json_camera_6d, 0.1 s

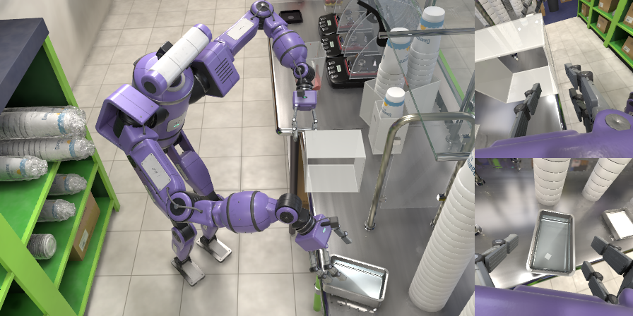R 319 310 1350, 70 67 26, -42 68 -61, 128. L 258 -90 1721, -1 99 -17, -100 0 10, 56. Camera 1318, -7 -69 -72
{"right": {"position": [0.319, 0.310, 1.350], "rotation": [0.583, -0.311, -0.751, -0.419, 0.677, -0.605], "gripper": 0.128}, "left": {"position": [0.258, -0.090, 1.721], "rotation": [-0.095, -0.170, -0.981, -0.995, 0.003, 0.096], "gripper": 0.056}}

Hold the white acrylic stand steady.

{"right": {"position": [0.318, 0.312, 1.349], "rotation": [0.588, -0.319, -0.743, -0.403, 0.681, -0.611], "gripper": 0.128}, "left": {"position": [0.258, -0.090, 1.721], "rotation": [-0.095, -0.169, -0.981, -0.995, 0.003, 0.096], "gripper": 0.056}}
